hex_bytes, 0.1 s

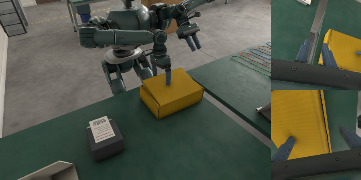R 106 540 739, 9 98 -16, -45 19 87, 110. L 287 430 838, 38 67 -63, -84 -3 -54, 30. Base. Camera 1441, -3 64 77, 100 5 0

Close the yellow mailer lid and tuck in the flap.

8018228397AF801801021800800800800800800BB0800800800
